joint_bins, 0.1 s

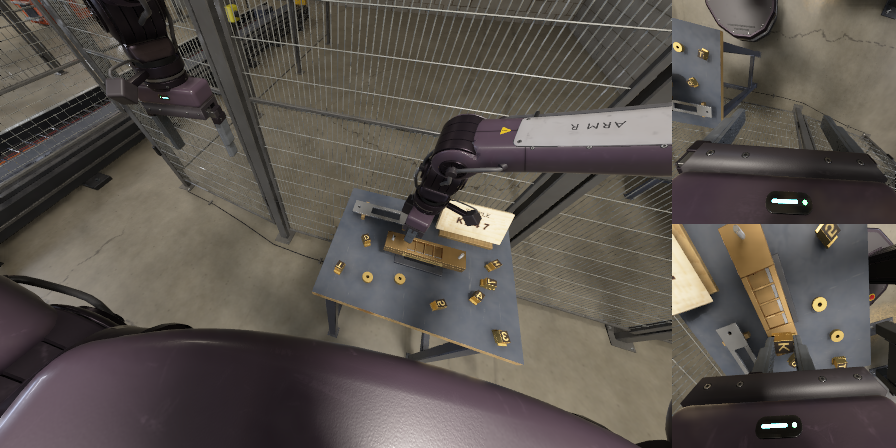R joints 117 26 -127 104 -60 17 98, 473 -120 126, 0 1 -100, -92 38 0, 25. L joints -21 137 27 99 -80 42 123, 461 356 336, 0 0 -100, 0 100 0, 110. Torso joints 773. Base. Camera 127 15 623, 56 11 -82, 19 -98 0

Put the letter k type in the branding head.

124 142 131 130 120 121 104 0 128 128 128 128 128 128 127 255 127 128 128 128
